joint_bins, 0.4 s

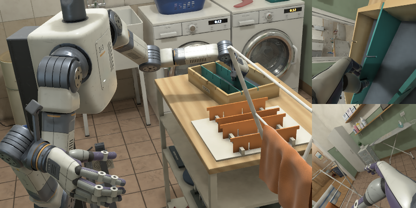R joints -5 16 88 137 72 -87 54, 290 -527 349, 89 36 -27, 38 -92 4, 96, tips 15 -12 123, 21 106 124, 4 106 125, -13 107 122, -28 104 102. L joints 19 47 -6 75 8 -71 8, 522 645 45, -30 48 -82, -91 -39 11, 0, tips 15 -40 125, 21 -55 126, 4 -53 125, -12 -50 122, -27 -51 109. Torso joints 790. Base. Camera 536 -1231 851, -19 88 -44, 98 17 -8

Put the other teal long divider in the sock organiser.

128 128 128 128 128 128 128 255 128 128 128 128 128 128 128 128 128 128 128 128 128 128 128 128 128 128 129 128 128 128 29 129 141 130 128 117 130 127 121 129 128 121 129 128 121 128 128 128 128 128
